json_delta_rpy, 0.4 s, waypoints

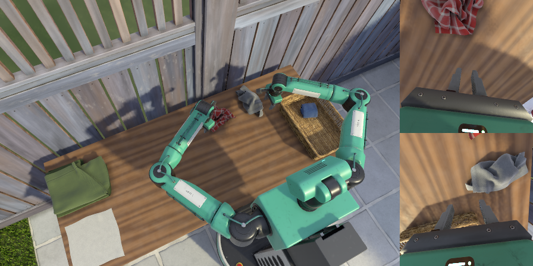R 616 -265 970, 4 1 -100, 99 -12 4, 57. L 632 138 959, -1 1 -100, -93 -36 0, 23. Base. Camera 34 459 2326, 39 -19 -90, -43 -90 1

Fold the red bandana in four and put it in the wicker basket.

{"right": {"position": {"x": 35.1, "y": 63.0, "z": -32.6}, "rotation": {"roll": 0.0, "pitch": 1.1, "yaw": 2.8}, "grip": 0.45}, "left": {"position": {"x": 52.8, "y": -7.3, "z": -28.0}, "rotation": {"roll": -0.1, "pitch": -0.2, "yaw": 0.0}, "grip": 0.28}, "base": {"forward": 0.0, "left": 0.1, "turn_left": 0.0}}
